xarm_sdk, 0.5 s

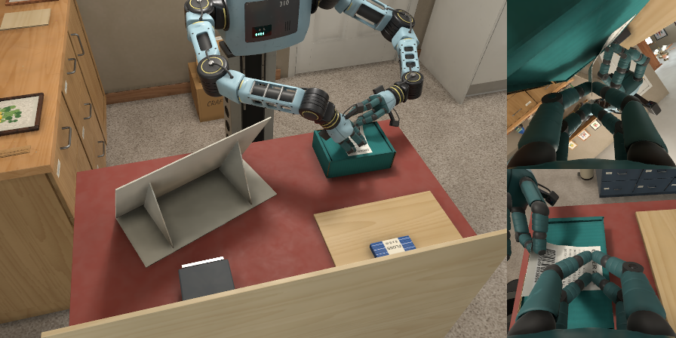R 606 64 99, 14 65 -75, 98 -21 0, 0, tips 18 -6 130, 19 7 130, -19 7 130, -19 -6 131. L 525 106 121, 15 -97 -18, 77 0 64, 0, tips 19 6 130, 19 -5 130, -19 -5 131, -19 5 131. Base. Camera 1364 -565 975, -64 26 -72, 37 93 0
right.set_servo_cartesian([606.4, 64.4, 99.1, -180.0, -41.8, 78.1])
right.set_gripper_position(0)
right.move_thumb(18.4, -5.8, 130.5)
right.move_index(18.6, 7.4, 130.2)
right.move_middle(-18.6, 6.7, 130.4)
right.move_ring(-18.6, -6.3, 130.7)
left.set_servo_cartesian([525.0, 106.3, 121.0, 106.0, 48.5, 20.7])
left.set_gripper_position(0)
left.move_thumb(18.7, 6.1, 129.9)
left.move_index(18.6, -4.8, 129.8)
left.move_middle(-18.6, -5.1, 131.2)
left.move_ring(-18.6, 5.1, 131.1)
base.move(0.0, 0.0, 0.0)

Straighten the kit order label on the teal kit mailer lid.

right.set_servo_cartesian([607.2, 68.9, 104.1, -180.2, -41.9, 78.1])
right.move_thumb(18.4, -3.3, 129.7)
right.move_index(18.6, 4.0, 128.6)
right.move_middle(-18.6, 2.8, 128.9)
right.move_ring(-18.6, -2.5, 129.3)
left.set_servo_cartesian([525.3, 105.6, 120.8, 106.1, 48.5, 20.7])
left.set_gripper_position(3)
left.move_thumb(18.7, -8.8, 122.9)
left.move_index(19.6, 21.3, 112.8)
left.move_middle(-18.6, 22.9, 113.2)
left.move_ring(-18.6, -22.9, 113.1)
base.move(-0.1, 0.0, 0.0)
